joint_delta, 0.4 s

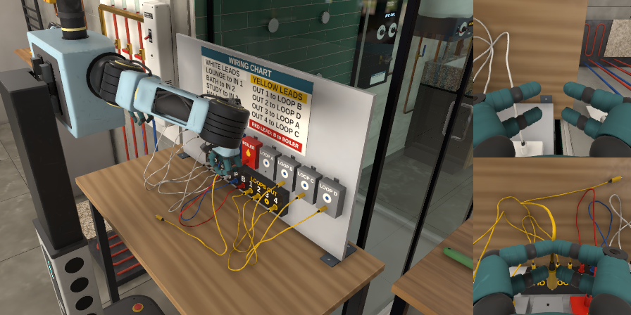R joints 69 70 -93 123 76 -78 -35, 352 -255 242, -8 0 -100, 0 100 0, 0, tips 19 -4 108, 19 6 108, -19 11 107, -19 -11 107. L joints 80 81 -112 120 70 -62 -46, 360 340 204, 4 0 -100, 0 100 0, 24, tips 19 20 109, 19 -20 109, -19 -20 109, -19 20 109. Torso joints 922. Base. Camera -268 -1089 884, 55 68 -49, 78 -62 1

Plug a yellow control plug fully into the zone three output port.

R411370467229413674414500t500512489i500482482m500483485r500517485 L500500500500500500500501t500500500i500499500m500500500r500500500
